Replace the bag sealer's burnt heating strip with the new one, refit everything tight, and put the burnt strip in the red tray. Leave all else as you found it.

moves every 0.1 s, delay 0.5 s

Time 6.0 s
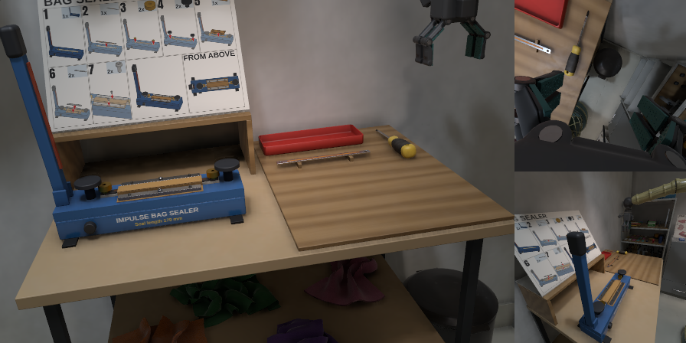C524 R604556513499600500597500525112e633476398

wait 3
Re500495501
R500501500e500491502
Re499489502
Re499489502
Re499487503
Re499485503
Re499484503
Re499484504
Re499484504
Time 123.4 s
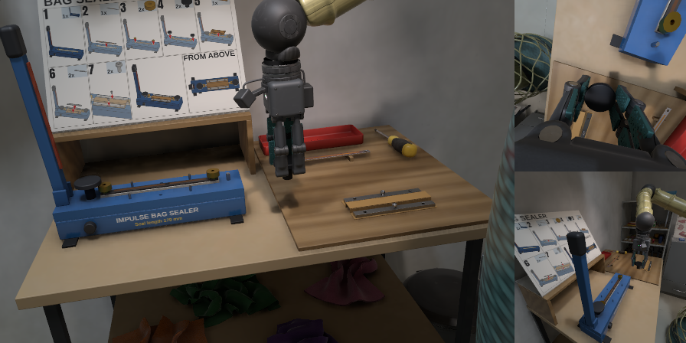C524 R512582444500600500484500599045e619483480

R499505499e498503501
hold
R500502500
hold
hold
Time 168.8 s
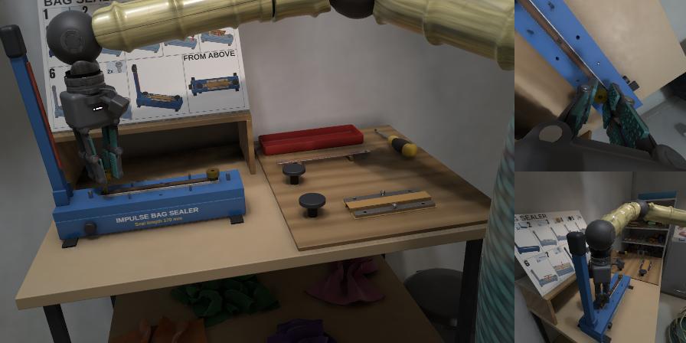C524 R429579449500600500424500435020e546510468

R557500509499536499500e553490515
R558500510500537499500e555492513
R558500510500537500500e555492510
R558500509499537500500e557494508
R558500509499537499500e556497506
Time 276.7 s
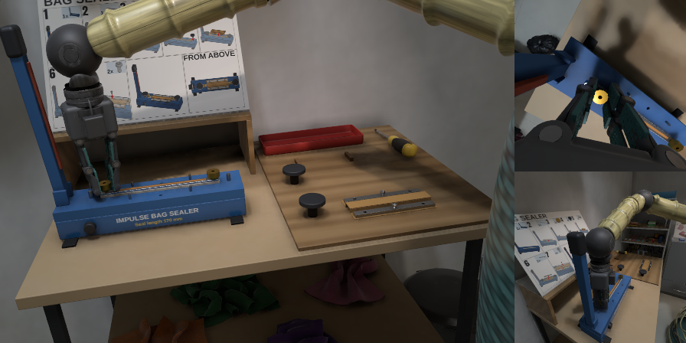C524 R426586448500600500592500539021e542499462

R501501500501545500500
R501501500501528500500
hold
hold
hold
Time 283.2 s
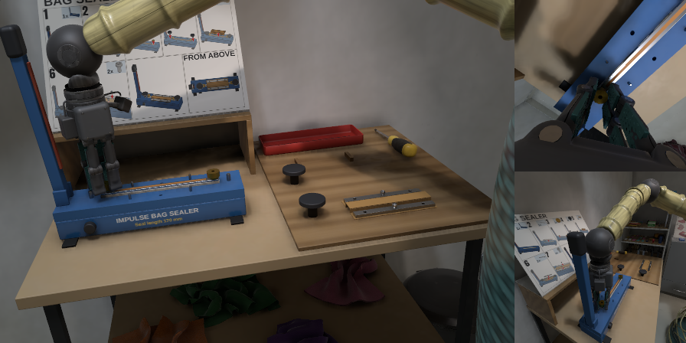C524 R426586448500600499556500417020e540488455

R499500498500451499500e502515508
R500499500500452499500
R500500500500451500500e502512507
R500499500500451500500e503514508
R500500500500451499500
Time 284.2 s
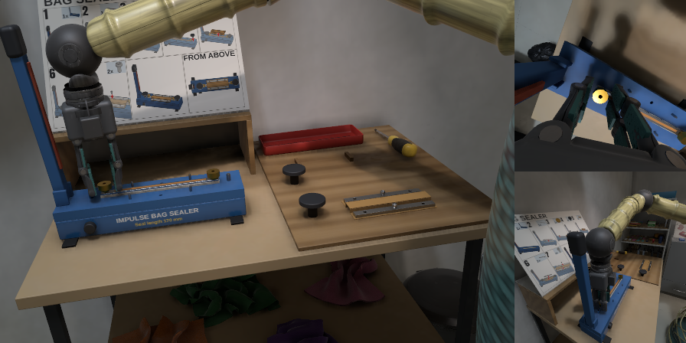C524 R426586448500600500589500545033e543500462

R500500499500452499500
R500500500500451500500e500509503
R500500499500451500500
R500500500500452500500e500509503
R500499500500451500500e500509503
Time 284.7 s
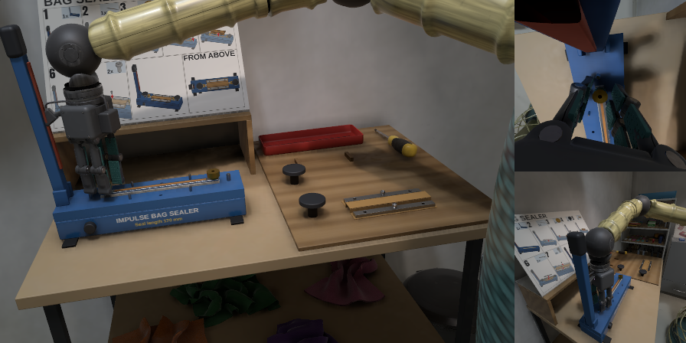C524 R426585449500600500517500599033e543506465

R500500500500451500500e501509503
R500500500500451500500
R500500499500451499500e501508502
R500500499500452499500
R500500500500452500500e502508503
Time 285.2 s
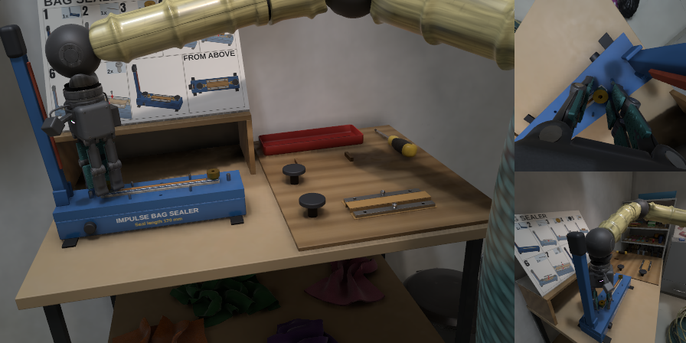C524 R426586448500600500430500572033e544510467

R500499500500451500500
R501500500500458500467e501506502
R500500499500493500500
R500500500500530500500e499498499
R500499500500547500500
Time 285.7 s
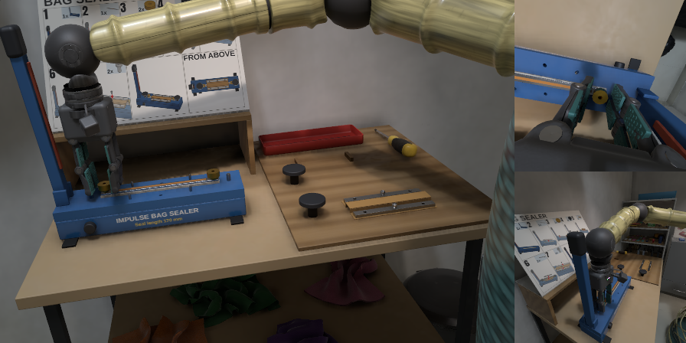C524 R426586448500600500401501486033e544514468

R500499500500550500500e499493498
R500499500501549500500
R500499500501549500500e500493498
R500499500500549501500
R500499500500549501500e499493498
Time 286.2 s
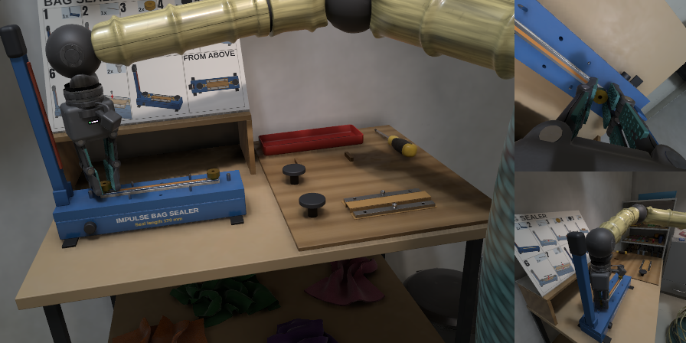C524 R426586448500600500410500456020e544516468

R500499500501548500500
R500499500501548500500e499492497
R500500500501549500500
R500500500500549500500e499491497
R500500500501549500500e499492497
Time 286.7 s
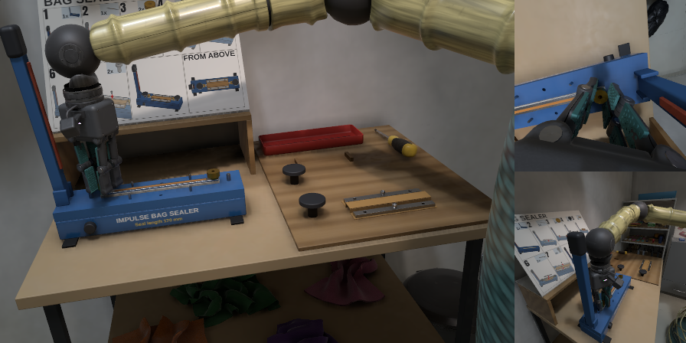C524 R426586448500600500412500547020e544512467

R500500499501549500500
R500500499501548500500e499489495
R500500499501549500500e500491496
R500500500501549500500
R500500500501548500500e499489495
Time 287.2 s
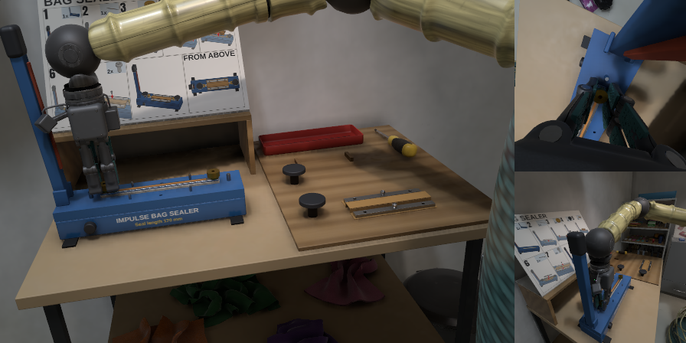C524 R426586448500600499486501599020e543507466

R500500500501549500500
R500500500501549500500e498488494
R500500499501549500500
R500500499501548500500e498487493
R500500499501548500500
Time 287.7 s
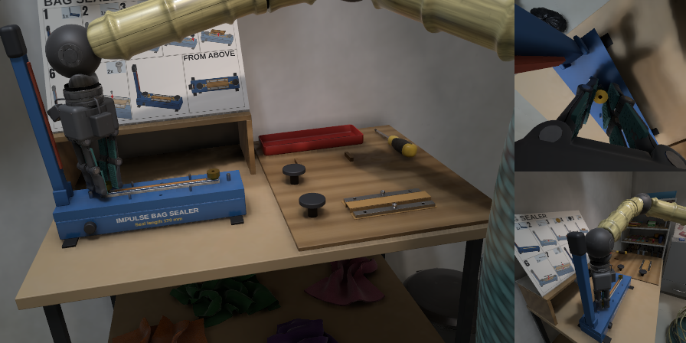C524 R426586448500600499572500570020e542502463

R500500500501549500500e498487492
R500500500501549500500
R500500500501545500500e497487491
R500500500501528500500
hold
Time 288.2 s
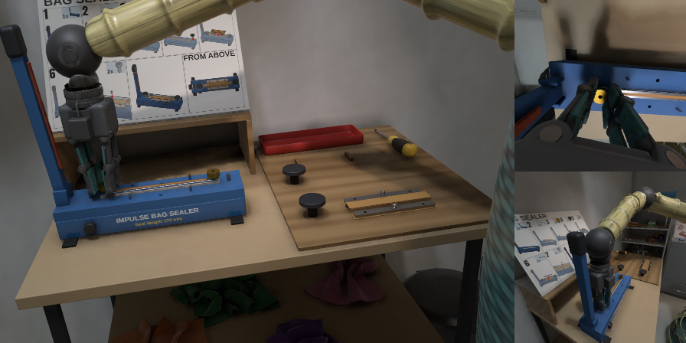C524 R426586448500600499599500484020e542495460

hold
hold
R500500500500479500513
R500500500500458500500e504512509
R500500500500452500500
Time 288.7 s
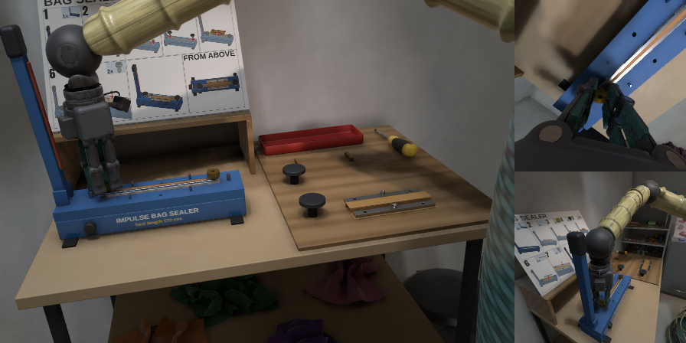C524 R426586448500600500557500418020e540489456

R500500500500452500500e504514509
R500499498500451500500
R500500499500451500500e503514508
R500500500500452500500
R500500500500452499500e501513506
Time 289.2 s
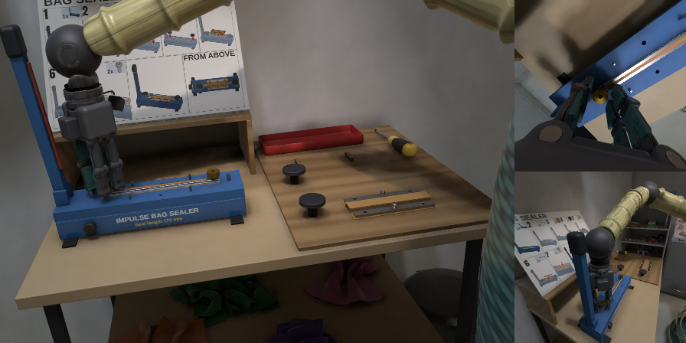C524 R426586448500600500579500439033e541491457

R500500499500451499500
R500500500500451500500e501513506
R500500500500452500500
R500500500500452499500e501511504
R499499499500451499500
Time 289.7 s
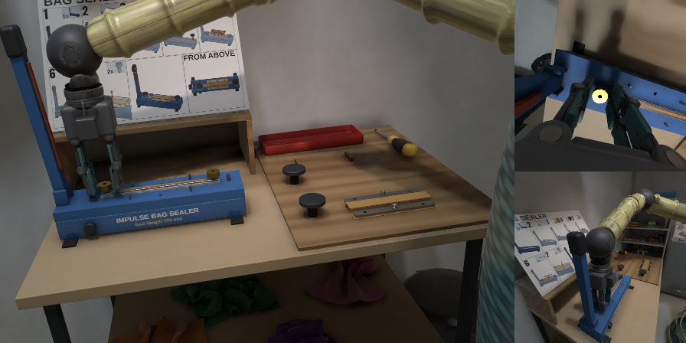C524 R426586448500600500596501527033e543498462

R500501499500452499500e500510503
R500500500500451500500
R500500500499451500500e502510504
R500499499499451500500
R500500500500451500500e500509503
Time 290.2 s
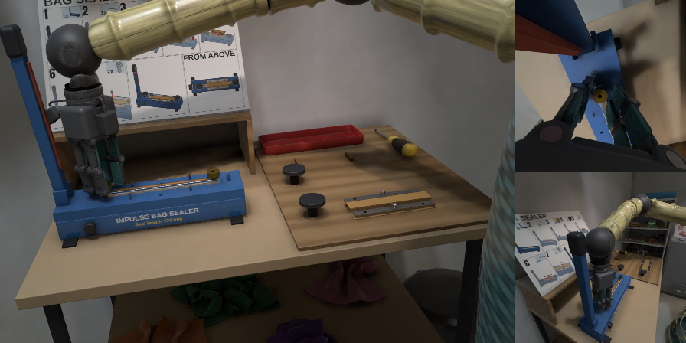C524 R426585448500600500535500594033e543505465

R500499500500451500500e500510503
R500500500500452500500
R500500500500451500500e502508503
R500500499500450499500
R501501500500451499500e500508502
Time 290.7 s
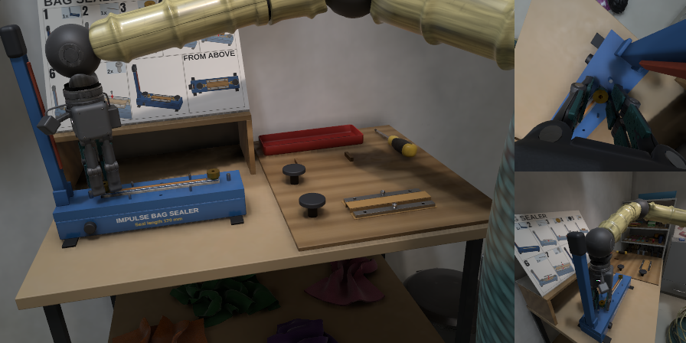C524 R426586448500600500445500584033e544510466

R500499500500452500500
R500500500500452500500e501507502
R500500499500458500467
R500500499500493500500e501503501
R500499500500530500500
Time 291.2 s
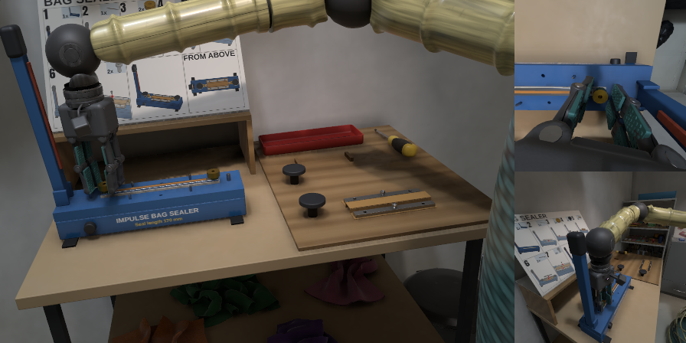C524 R426586448500600500400500504033e544514468

R500500500500546500500e499494498
R500500500500549500500e501495499
R500500500500550500500
R500500500501550501500e499492498
R500500499501549501500
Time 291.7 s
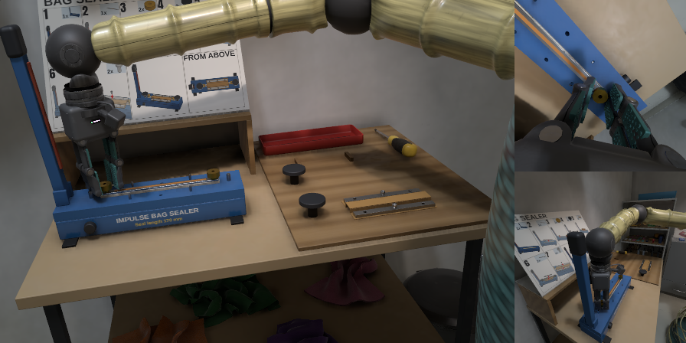C524 R426586448500600500418500442021e544517469

R500500500500548500500e500493498
R500500500500549500500e499495498
R500500500501549500500
R500500500501549501500e500492498
R500500499501549501500
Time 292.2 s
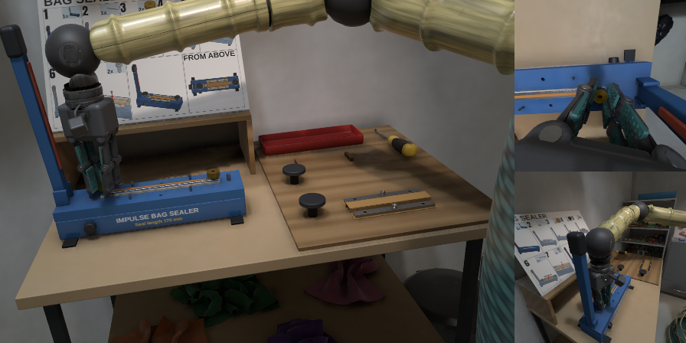C524 R426586448500600500405500530020e544513467

R500500500501549500500e498491496
R500500499501549500500
R500500499501549500500e499490496
R500500500501548500500
R500500500501549500500e499489495
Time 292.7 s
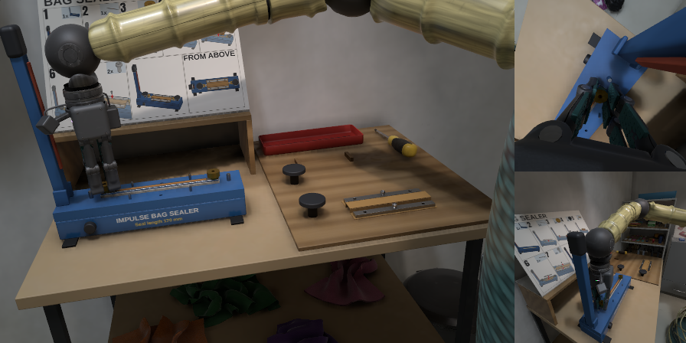C524 R426586448500600500468500595020e544509466

R500500500501549500500
R500500500501549500500e499489495
R500500500501549500500
R500500500501549500500e498489494
R500500499501548500500
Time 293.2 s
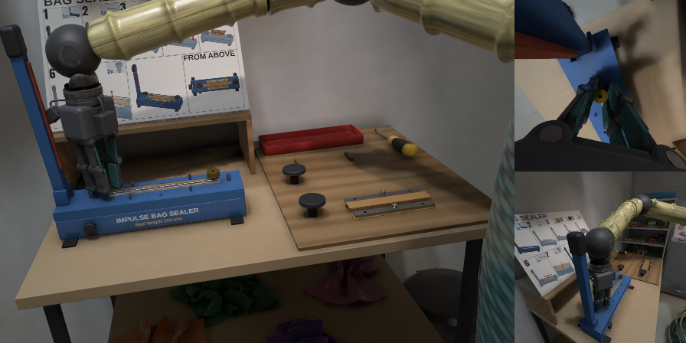C524 R426586448500600499557500582020e543503464

R500500499501549500500e497487492
R500500500501549500500
R500500500501549500500e497486491
R500500500501545500500
R500500500501528500500
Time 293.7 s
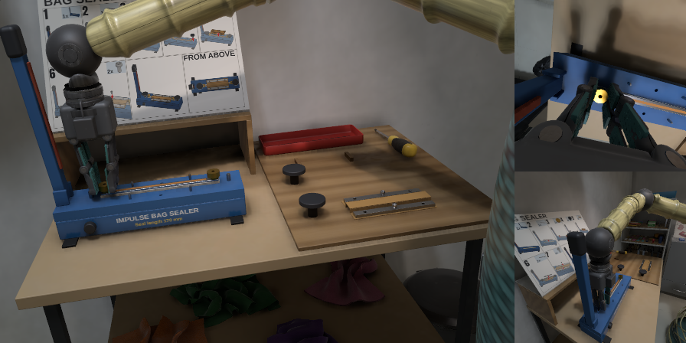C524 R426586448500600499600500502020e542498461

R500500500501509500500
hold
hold
R500500500500479500513e503508506
R500500500500458500500e504514510
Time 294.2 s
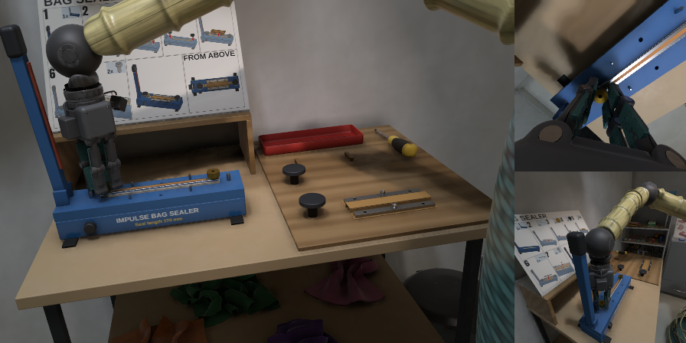C524 R426586448500600499562500422020e540490456

R500500500500451500500e504515510
R500500499500451500500
R500500499500451500500e503513508
R500500499500451500500
R500500500500451499500e502514507
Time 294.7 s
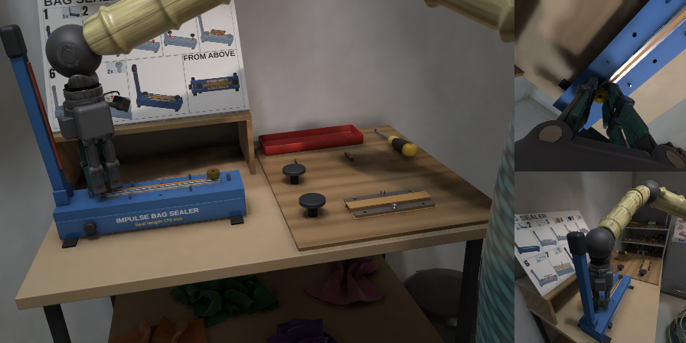C524 R426586448500600500566500425021e540490457

R500499500500451499500
R500501500500451500500e502512506
R500500499500452500500
R500500499500452499500e501511504
R500499500500452499500
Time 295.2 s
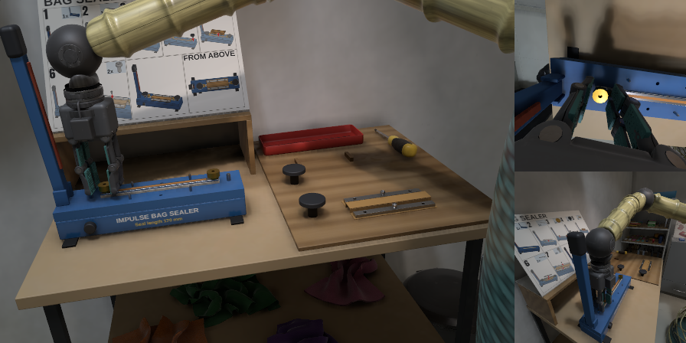C524 R426586448500600500600500509033e542497461

R500500500499451500500e502511505
R500500500499451500500e502512505
R500500500500451500500e501511504
R499500499501452500500
R500500499500451499500e500508502
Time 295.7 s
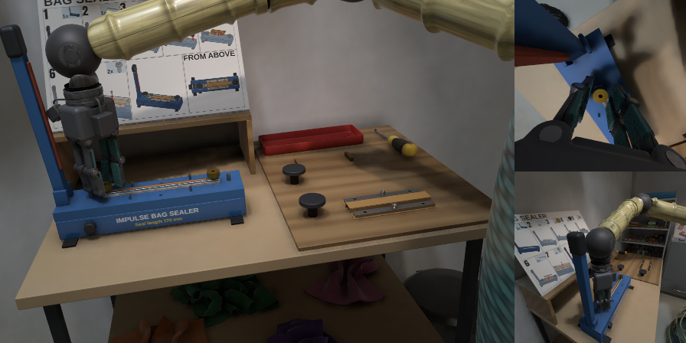C524 R426586448500600500552500585033e543504464

R500500500500451499500e501510503
R500500500500451500500e500509503
R500500500500452500500
R500499499500452500500e502508503
R500500500500452500500
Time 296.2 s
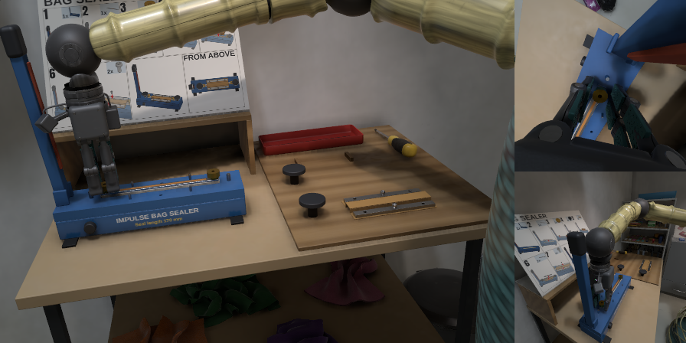C524 R426586448500600500462500592033e544509466

R501501500500451499500e501508502
R500499499500451499500
R500499499500451500500e500507502
R500500500500458500467
R500501500500492500500e501503501
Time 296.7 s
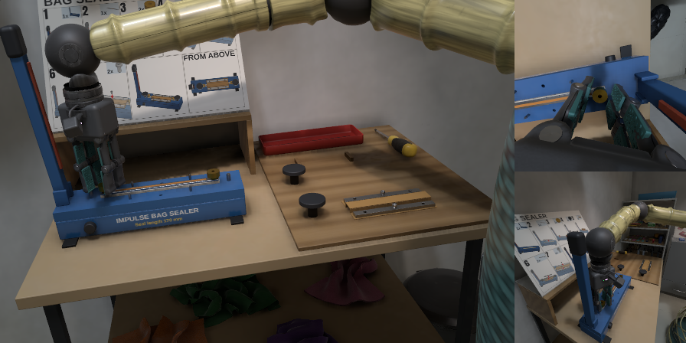C524 R426585448500600500403500524033e544513468

R500500500500530500500
R500499499500546500500e499494498
R500499499500550500500
R500499499500550500500e499494498
R500499499500549500500
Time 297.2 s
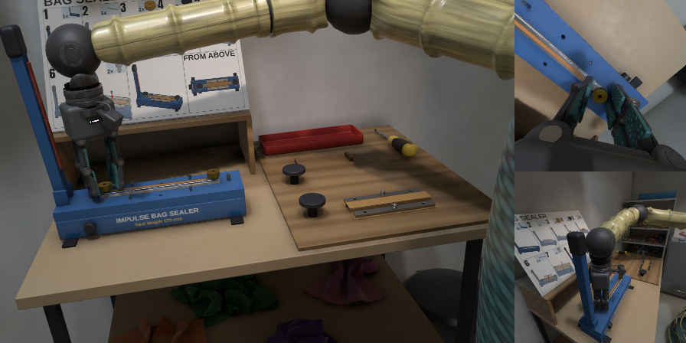C524 R426586448500600500421500439032e544517469

R500499499501549500500e500494498
R500499499501549500500
R500499500500548501500e499492498
R500499499500548501500e499492498
R500499500501549501500e500492498
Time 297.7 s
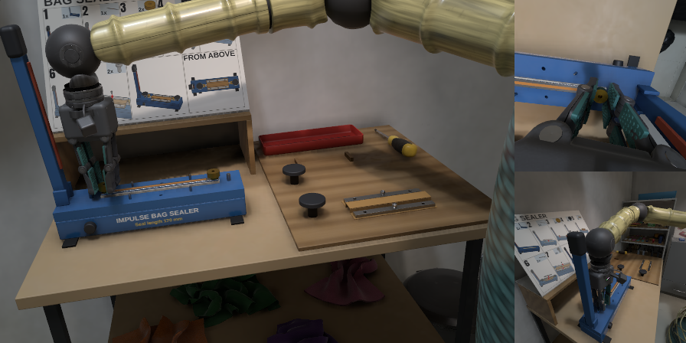C524 R426586448500600500401500511020e544514468

R500499499501549501500
R500499499501549500500e500492497
R500499499501549500500
R500499499501549500500e499490496
R500500499501549500500
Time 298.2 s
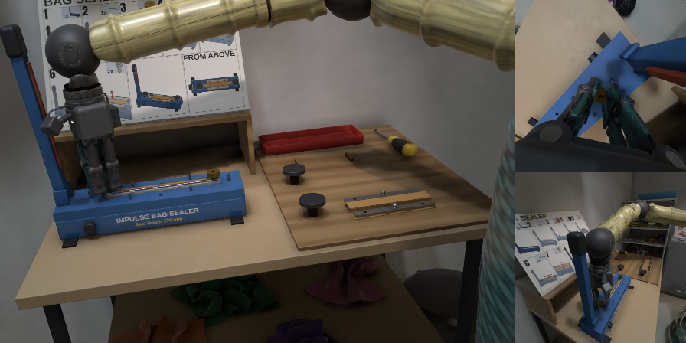C524 R426586448501600500450501587020e544510466

R500500500501549500500e499489495
R500500500501549500500
R500500500501549500500e500488495
R500500500501548500500
R500500499501548500500e498488494
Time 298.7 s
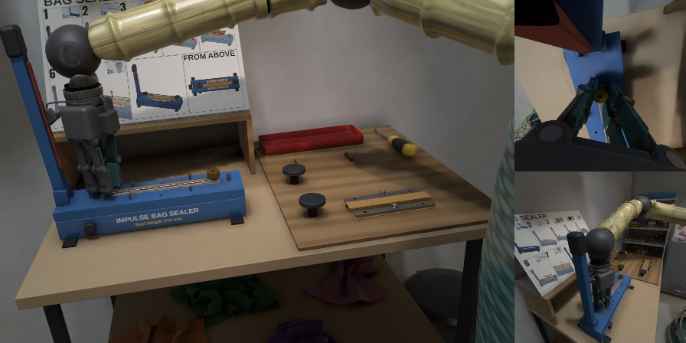C524 R426586448500600499541500591020e543506465

R500500499501549500500
R500500500501550500500e498488493
R500500500501549500500
R500500500501548501500e498486492
R500500500501545501500
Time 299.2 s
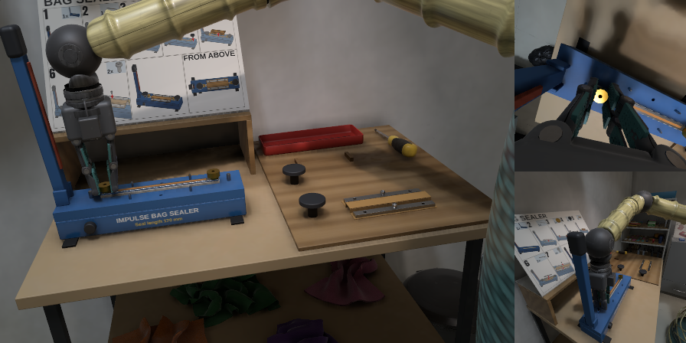C524 R426586448500600499598500521020e542499462

R500500500501528500500
hold
hold
R500500500500500500500
hold
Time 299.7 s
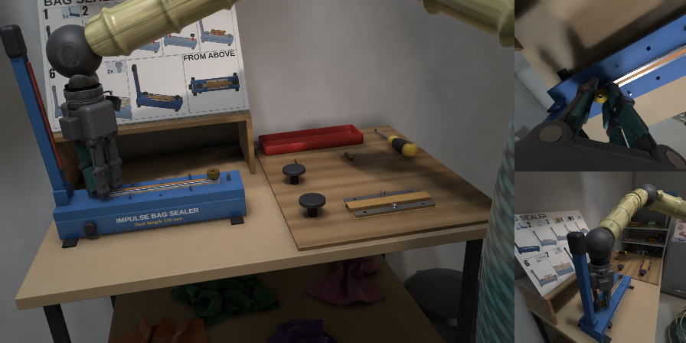C524 R426586448500600499574500433020e541492458

R500500500500497500513
R500500500500479500500e503508506
R500500500500460500500
R500500500500453500500e504515510
R500499499500452500500
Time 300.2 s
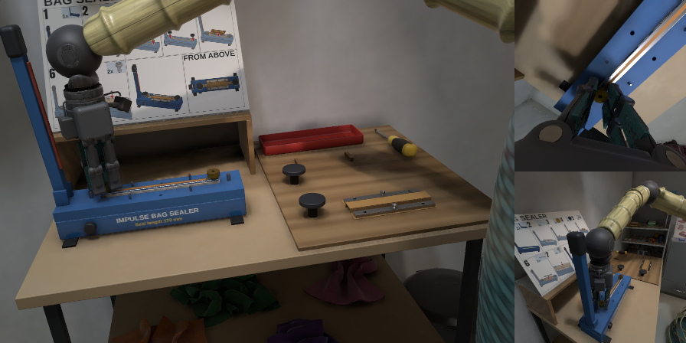C524 R426586448500600500556500417020e540490456

R500500499500451500500e502514508
R500500499500451499500
R500501500500452499500e501513506
R499500499499451500500
R500500500499451500500e502512506
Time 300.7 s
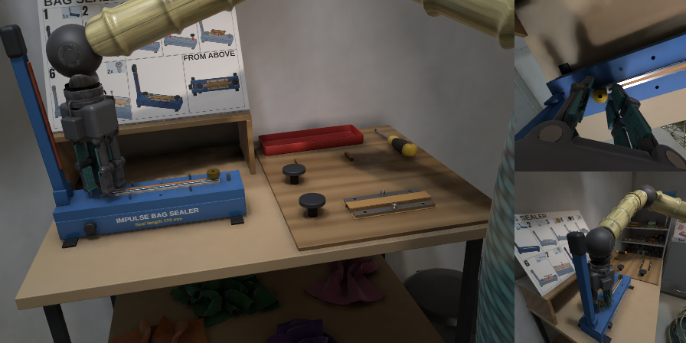C524 R426586448500600500592500462033e541494459

R500500500500451500500e501512505
R500500500500452500500e501512505
R500499500500451499500
R500500500500451500500e502510504
R500500499500451500500
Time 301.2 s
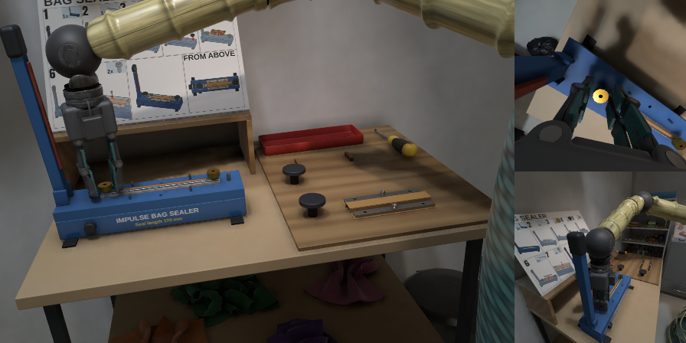C524 R426586448500600499585500553033e543501463

R500500500500452500500e500509503
R500499499500452500500e502510504
R500500499500451499500e501510503
R500500500500451499500
R500500500500451500500e502508503
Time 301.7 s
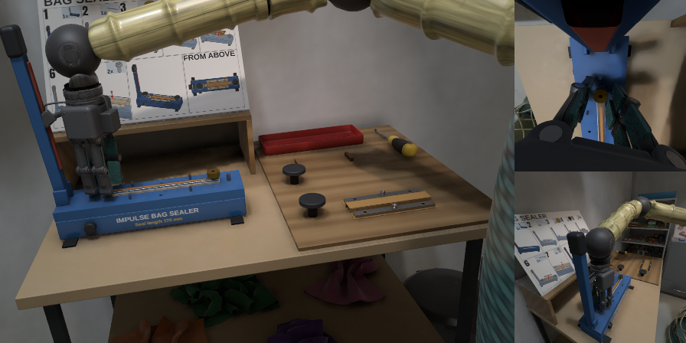C524 R426586448500600499508501600033e543507465

R500500500500457500467
R500500500500489500500
R500500500500523500500e500497499
R500500499500537500500
R500500500501540500500e499495498
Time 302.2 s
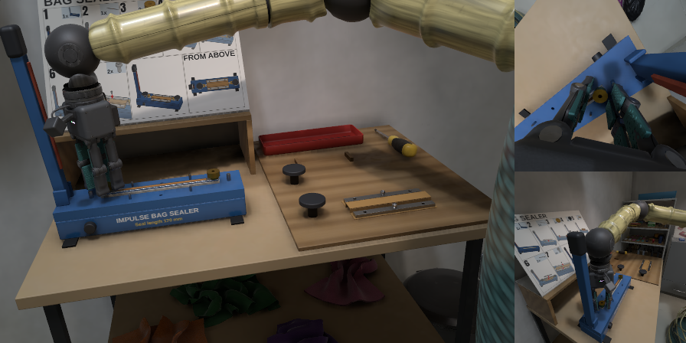C524 R426586448501600500425501566033e544511467

R500500500501540500500
R500500500500540501500e500494499
R500500500500539501500
R500500500500537500500e499495498
R500500499500523500500
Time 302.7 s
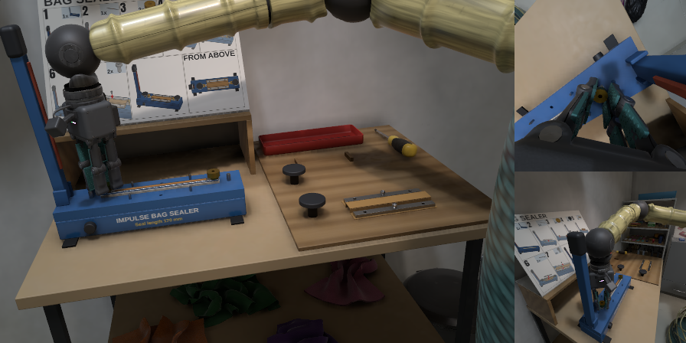C524 R426586448500600500434500575020e544511467

hold
R500500499500501500500
hold
R500500500500503500500
R500500500500517500500
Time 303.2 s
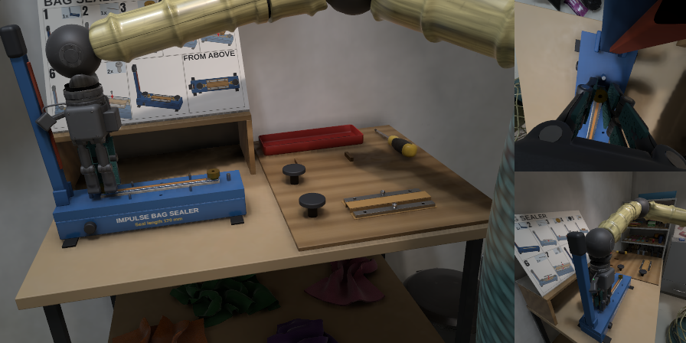C524 R426586448500600500499500600020e544508466

R500500500501532500500e499493497
R500500500501538500500
R500500500500536500500e499493497
R500500500500522500500
R500500500500508500500
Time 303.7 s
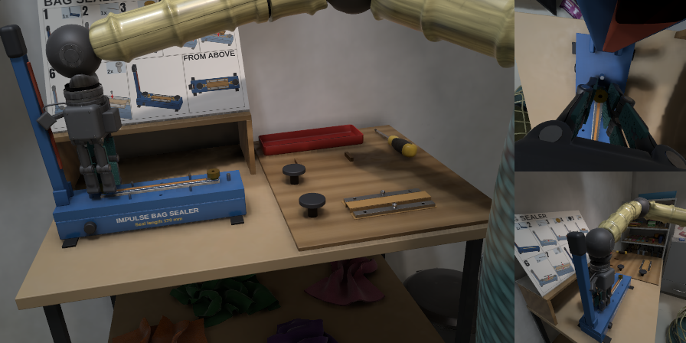C524 R426586448500600500508500600020e544508466

hold
hold
R500500500500517500500e499498499
R500500500500534500500
R500500500500539500500e499491496
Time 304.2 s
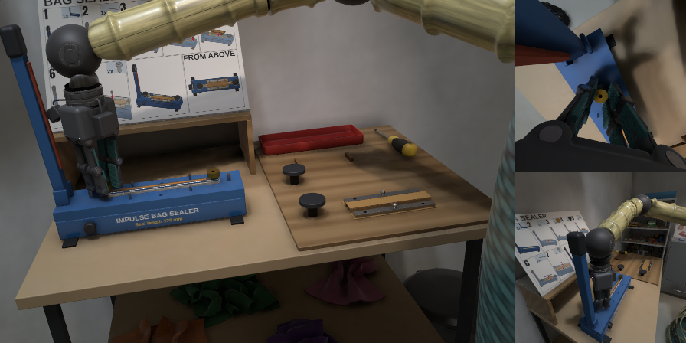C524 R426586448500600500559500581020e543504464

R500500500500537500500e499493497
R500500500501524500500
hold
R500500500500503500500
hold
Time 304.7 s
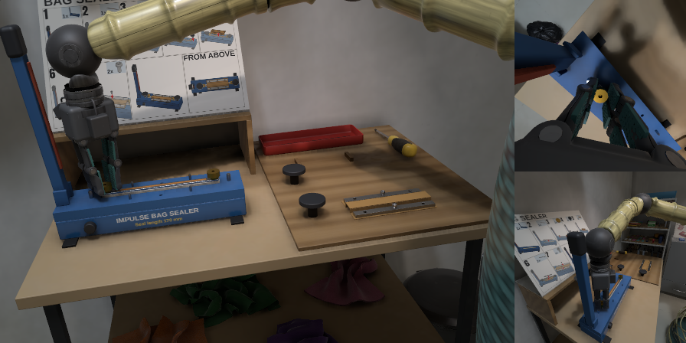C524 R426586448500600499582500558020e543502463

R500500500500504500500
R500500500500516500500e500498499
R500500500500529500500
R500500500500534500500e499492496
R500500500501533500500
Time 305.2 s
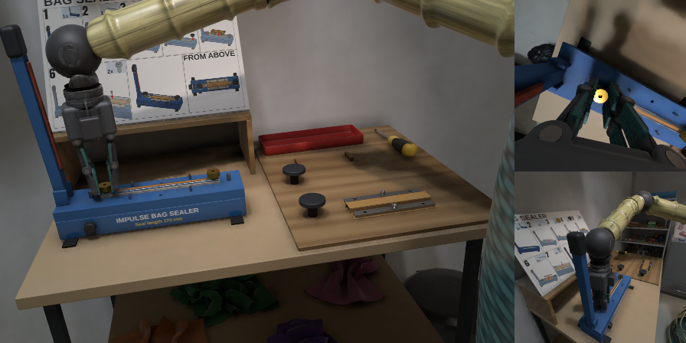C524 R426586448500600500594500533020e542500462

R500500500501522500500
R500500500500510500500
R500500500500504500500
hold
R500500500500502500514
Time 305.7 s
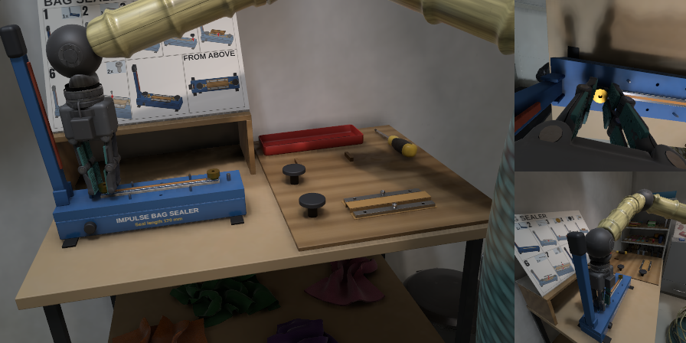C524 R426586448500600499600500495022e542498461

hold
hold
hold
R500499499
R500496499e501501501
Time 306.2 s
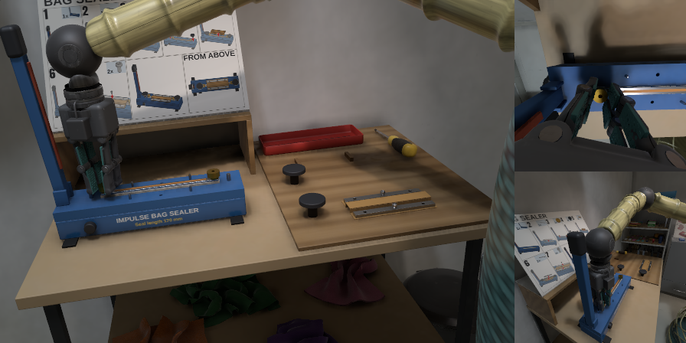C524 R426586448500600500598500483021e542496460

R501491500e503498501
R505483502500497500500e507492502
R511476503500492500500e514488505
R524474506500484500500e526488512
R536477511500477500500e537490519
